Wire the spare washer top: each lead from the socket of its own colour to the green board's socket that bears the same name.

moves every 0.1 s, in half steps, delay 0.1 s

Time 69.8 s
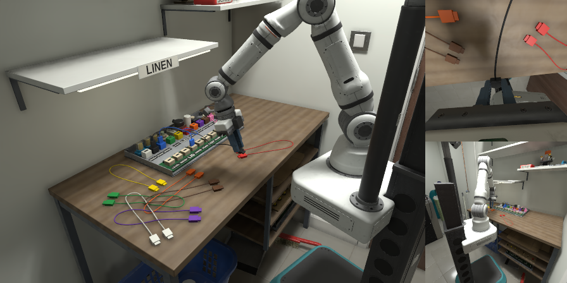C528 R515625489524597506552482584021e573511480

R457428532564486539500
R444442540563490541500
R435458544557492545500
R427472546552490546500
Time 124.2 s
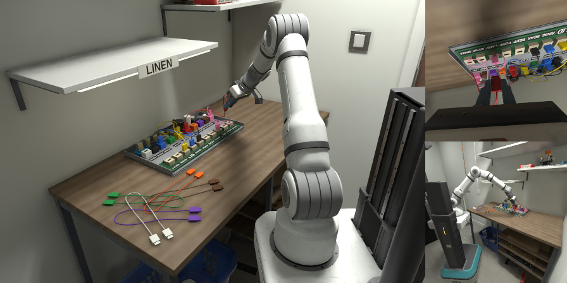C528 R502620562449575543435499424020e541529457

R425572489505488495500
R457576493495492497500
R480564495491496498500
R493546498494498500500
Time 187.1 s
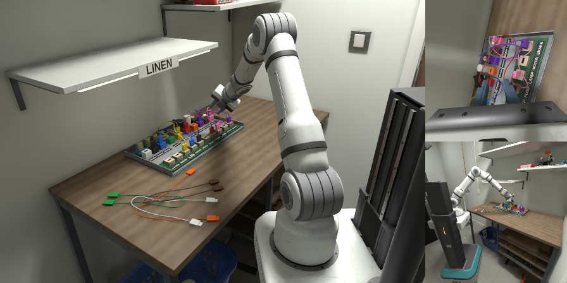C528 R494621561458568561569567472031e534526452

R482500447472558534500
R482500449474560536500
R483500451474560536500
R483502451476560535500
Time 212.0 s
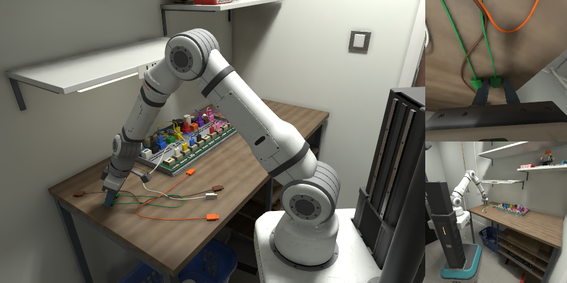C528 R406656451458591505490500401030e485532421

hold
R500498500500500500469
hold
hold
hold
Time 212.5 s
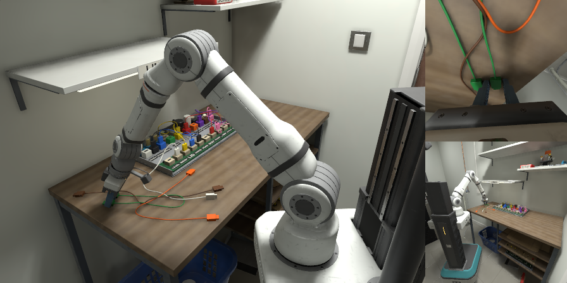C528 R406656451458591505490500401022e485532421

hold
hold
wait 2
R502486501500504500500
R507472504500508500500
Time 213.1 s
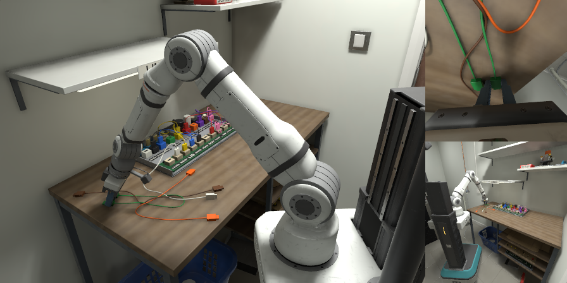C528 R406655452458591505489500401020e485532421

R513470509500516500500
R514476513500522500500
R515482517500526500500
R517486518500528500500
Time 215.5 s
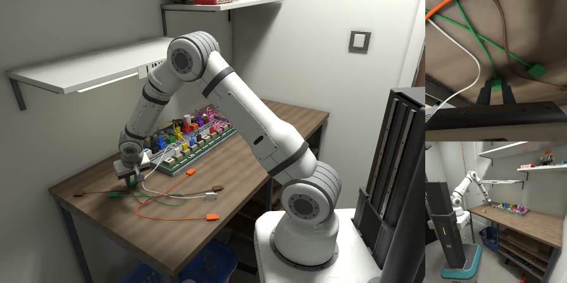C528 R418656478478591536416500446020e486534426

hold
hold
hold
hold
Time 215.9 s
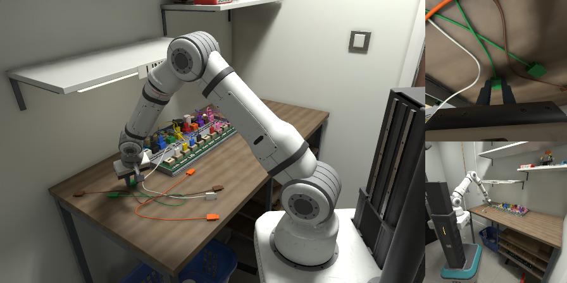C528 R418656478478591536416500446020e486534426

hold
hold
hold
hold
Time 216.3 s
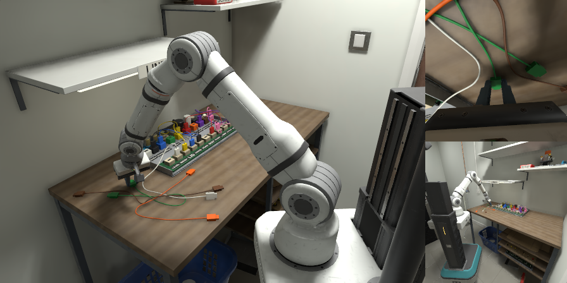C528 R418656478478591536416500446020e486534426

hold
hold
hold
hold
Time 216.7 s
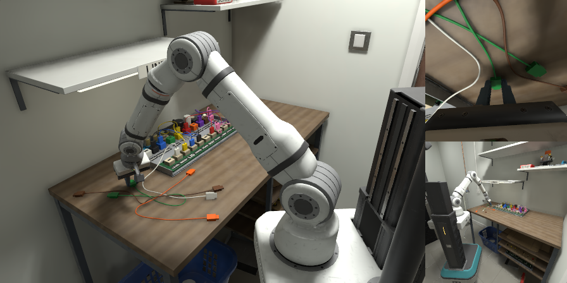C528 R418656478478591536416500446020e486534426

hold
hold
hold
hold
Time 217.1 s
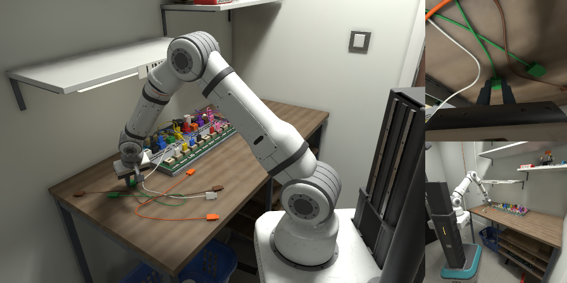C528 R418656478478591536416500446020e486534426

hold
hold
hold
hold
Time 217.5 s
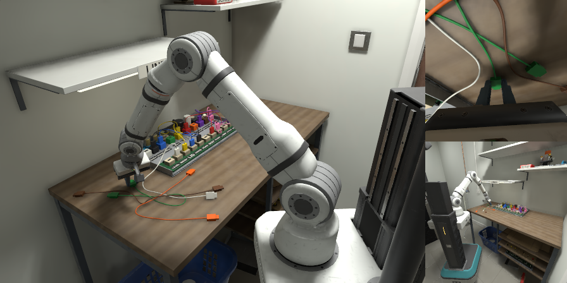C528 R418656478478591536416500446020e486534426

hold
hold
hold
hold
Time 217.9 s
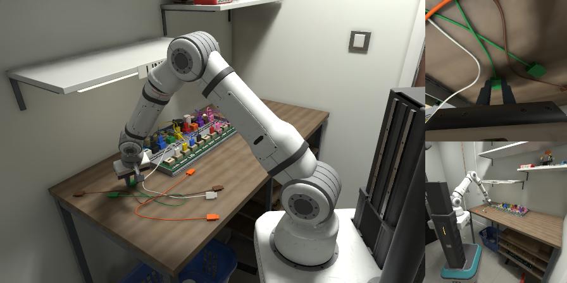C528 R418656478478591536416500446020e486534426

hold
hold
hold
hold
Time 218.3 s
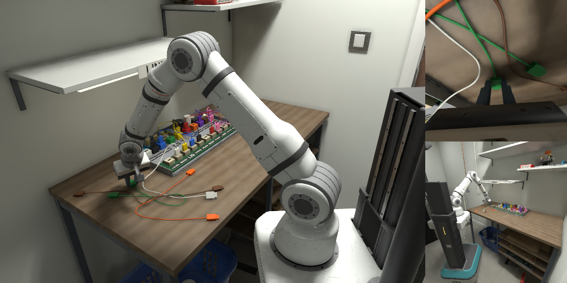C528 R418656478478591536416500446020e486534426

hold
hold
hold
hold
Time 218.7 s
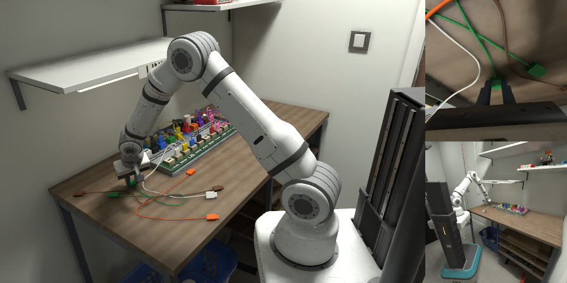C528 R418656478478591536416500446020e486534426

hold
hold
hold
hold
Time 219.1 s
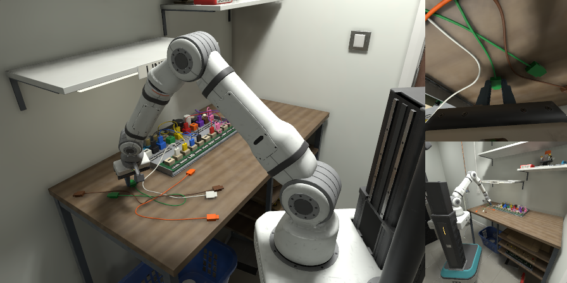C528 R418656478478591536416500446020e486534426

hold
hold
hold
hold
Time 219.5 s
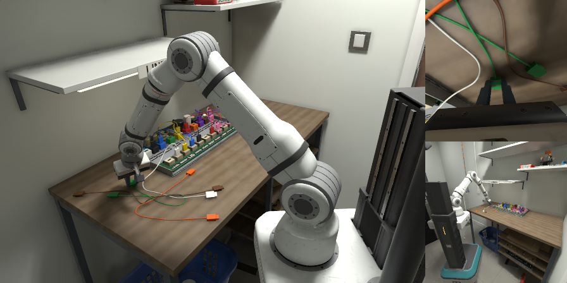C528 R418656478478591536416500446020e486534426

hold
hold
hold
hold
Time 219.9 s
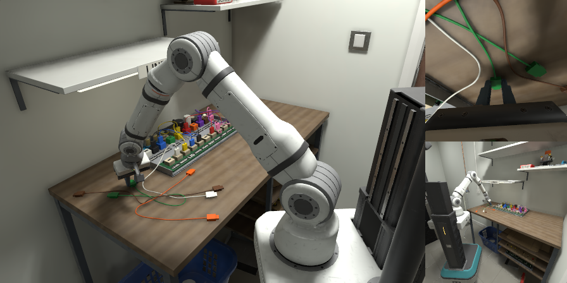C528 R418656478478591536416500446020e486534426

hold
hold
hold
hold
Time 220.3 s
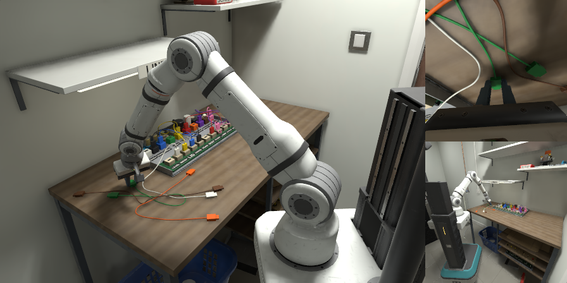C528 R418656478478591536416500446020e486534426

hold
hold
R500502500500500500510
hold
hold
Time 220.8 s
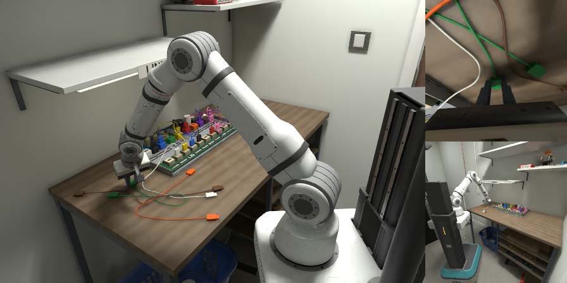C528 R418656478477591536416500446020e486534426

hold
hold
R503486495501500502500
R506468490501500504500
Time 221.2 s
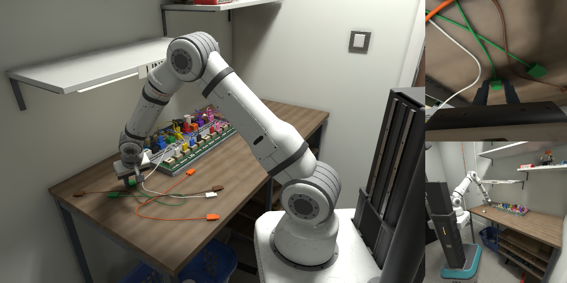C528 R418655478477591536416500446030e486533425

R504446482503498505500
R494432477506494507500
R469452477509482510500
R436488484516466512500
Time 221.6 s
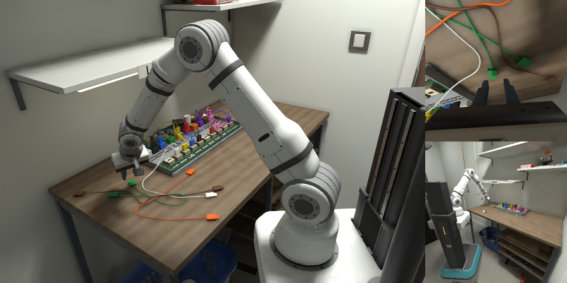C528 R417644474472588538418498443030e491527421

R422516486516458512500
R428518486510458514500
R440510483506460513500
R442508482504458509500
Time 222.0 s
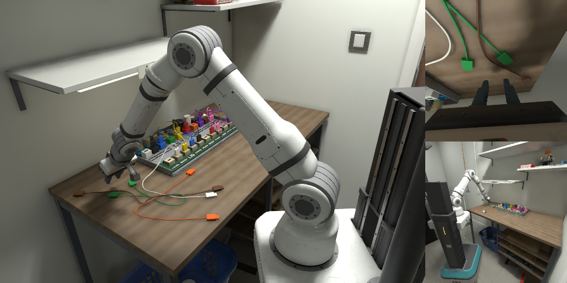C528 R401646470451581533441497419030e486531422

R440510483504458507500
R444506484501462504500
R451502486501468502500
R448496485500470500500
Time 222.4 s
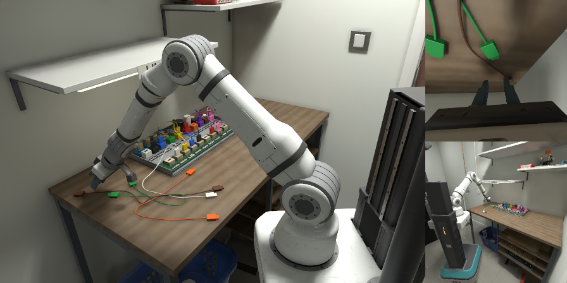C528 R389648466441578519466498406030e482536424

R440488483504472501500
R440482485505476503500
R456486491503486503500
R477494498
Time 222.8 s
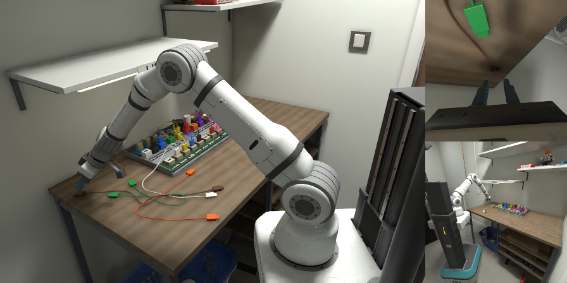C528 R378645463437577511482500402030e478541425

R491500498501500502500
R498498499501500502500
hold
hold
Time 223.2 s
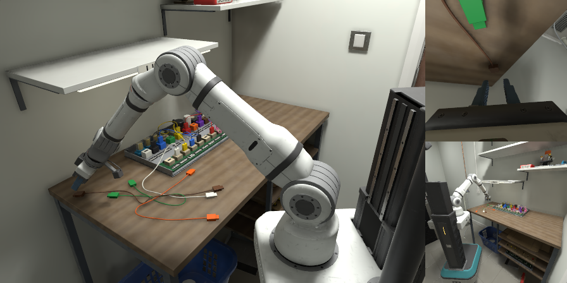C528 R377645463437577511482500402030e478541425

R496506501499496496500
R494514502500494492500
R497518503499492490500
R498518501499490488500
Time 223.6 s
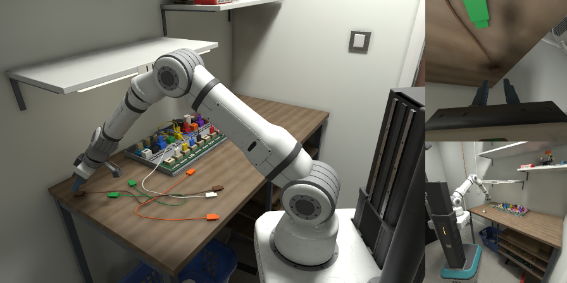C528 R376647463439579509485500401030e477543425

R501518502498490486500
R501522502499492488500
R501528502498494492500
R498530501
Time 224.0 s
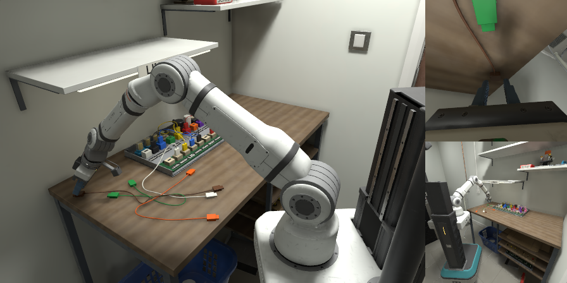C528 R376653464447584504493500400030e474548428

R500522500500500500500
hold
hold
R500498500500500500469
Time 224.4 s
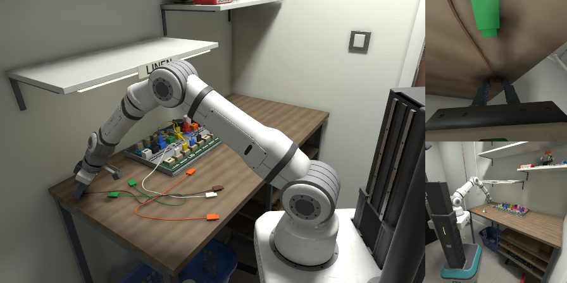C528 R376656464447584504493500400030e473550428

R500500500
hold
hold
hold
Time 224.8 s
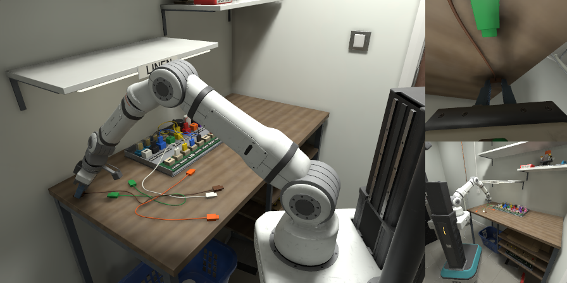C528 R375656464447585504493500400021e473550428

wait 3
R501478498501500502500
R505460488
R523460461499496498500
R544476439498492494500
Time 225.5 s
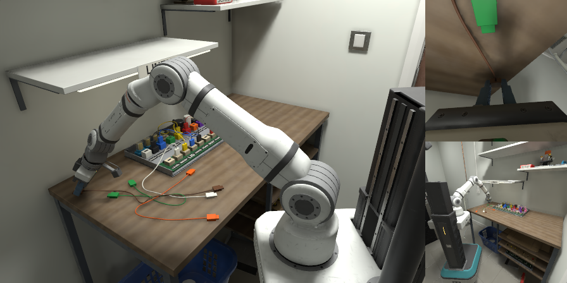C528 R377650462446584504493500400021e476544425

R576484443497492488500
R606484464496494486500
R622480491501488487500
R625478510508478490500
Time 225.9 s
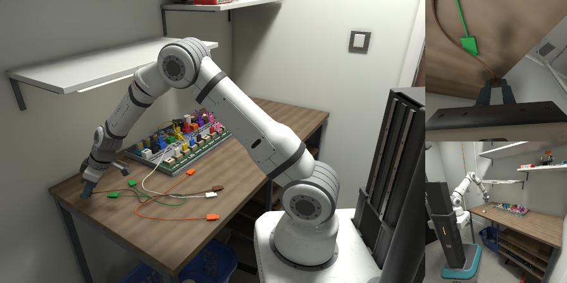C528 R394646451452588500499499400021e486531421

R624476523512466491500
R624474529516458492500
R618474533519450495500
R611474535519442495500
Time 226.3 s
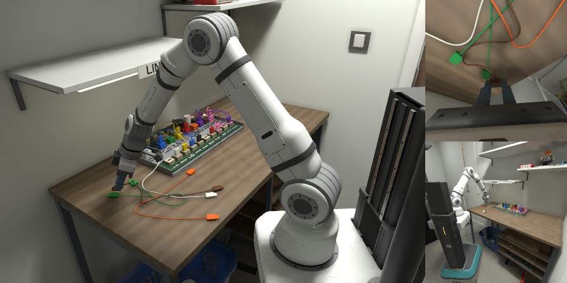C528 R421641456458590497525509404021e501521422

R603476537520438497500
R598478536520436499500
R592478536521436501500
R588478535521436501500
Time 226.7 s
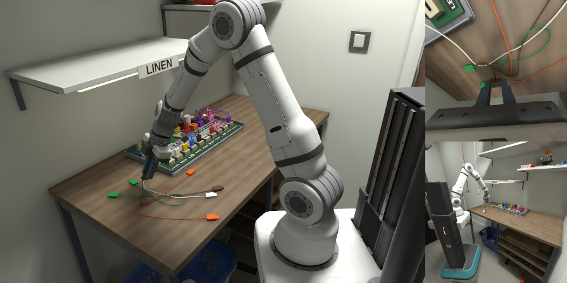C528 R442636464461592493565522427021e514515424

R584478536519438503500
R582478536520440505500
R582480536521444509500
R580480537521448511500
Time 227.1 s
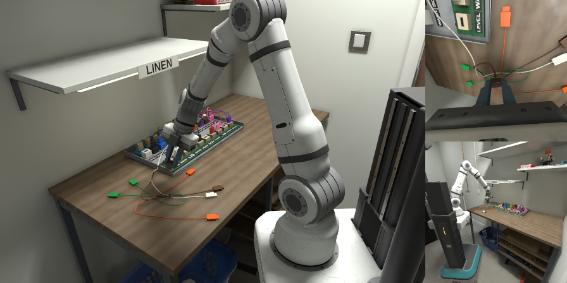C528 R461631471462592489588533467021e524512424

R579478539523456515500
R579478541525462516500
R578478544529470517500
R578478546531478517500
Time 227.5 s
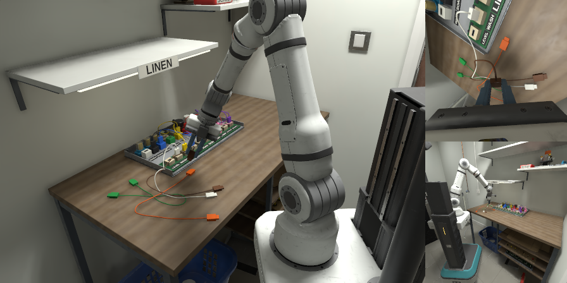C528 R476627479456589492590544499021e532510424

R579478549536486517500
R580478553539492515500
R579476558542498512500
R577476564545500507500
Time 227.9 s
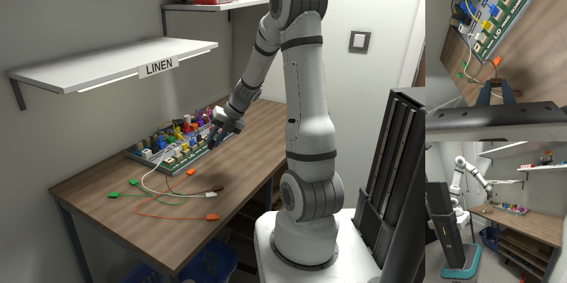C528 R496622491444582512582552524021e543507419

R574476576548500500500
R566478586550500495500
R548482603551494489500
R522488616550486485500
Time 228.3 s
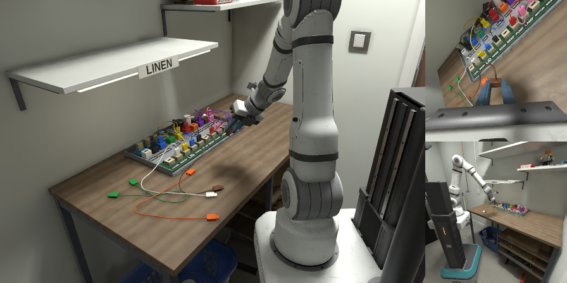C528 R511617508444573540582540541021e547508421

R484498620545476482500
R451508612542468481500
R425518600537466484500
R411528588531466486500
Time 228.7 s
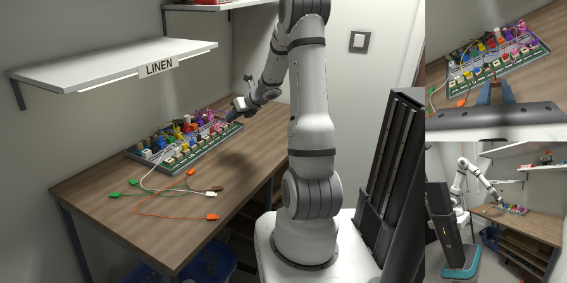C528 R506617532445566552575512565021e544515438

R406540576522470490500
R410552567513478494500
R430564549506486498500
R450570532500490500500
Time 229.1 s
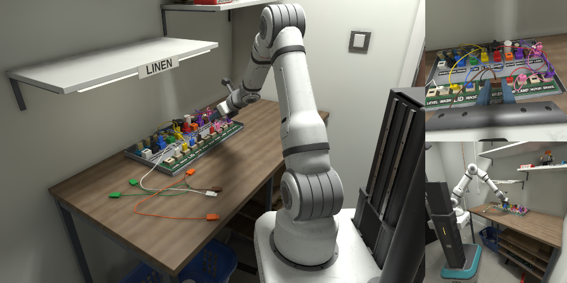C528 R489626548440562550562498578021e536528454

R471560514496494499500
R486548504494498500500
R496526499
hold
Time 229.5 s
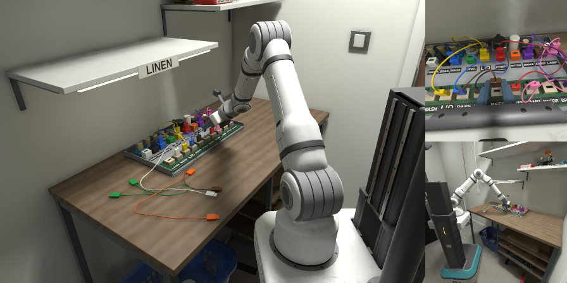C528 R484638551438564546560500580021e534535461

hold
hold
hold
hold
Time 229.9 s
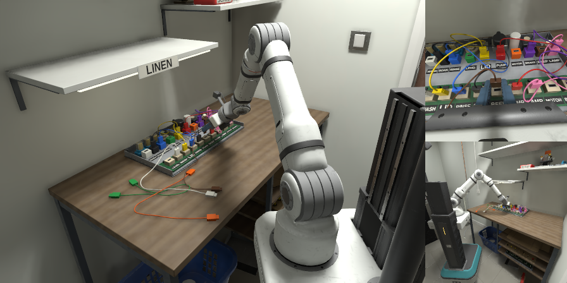C528 R484638551438564546560500580021e533535461

hold
hold
hold
hold
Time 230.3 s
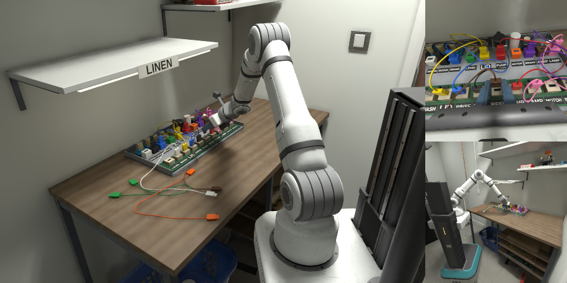C528 R483638551438564546560500580021e533535461

hold
R502510499
R504518499499500498500
R504522499
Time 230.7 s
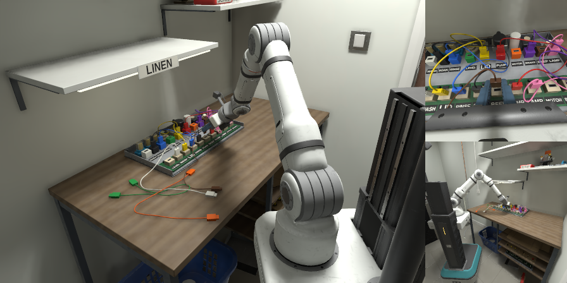C528 R484640551438564546560500580021e533535462

R502518499
R500514500
R500514500
R500518500
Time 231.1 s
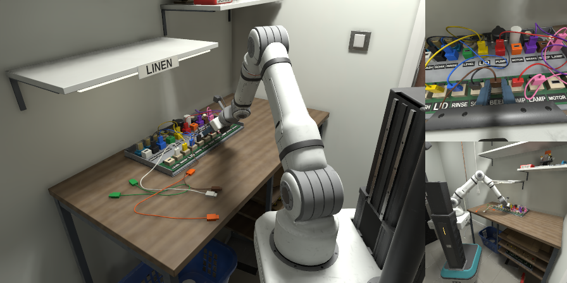C528 R484643551439564546560500580021e533537464

R500522500
R500526500
R500530500
hold
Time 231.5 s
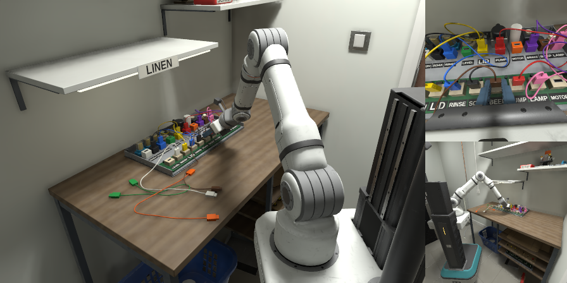C528 R484645551438563546560500580021e533538465

R500524500
R500512500
R500500500
R500496500
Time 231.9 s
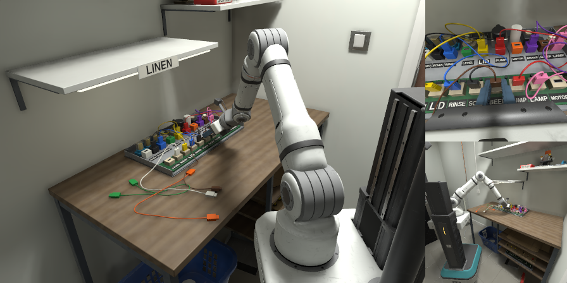C528 R484645551438563546560499580021e533538464

hold
hold
R500496500501500502510
hold
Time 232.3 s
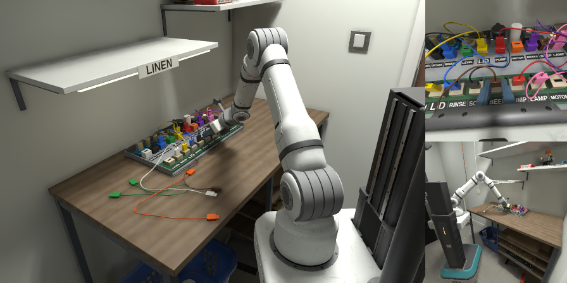C528 R484645551439565546560500580021e533538464

hold
hold
R503498497
R512486491500502500500
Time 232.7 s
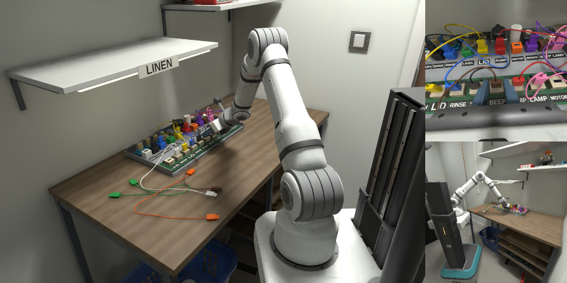C528 R484645551438564546560500580031e533538464

R525466483
R535442474502504499500
R544424470504508501500
R561420472500522506500
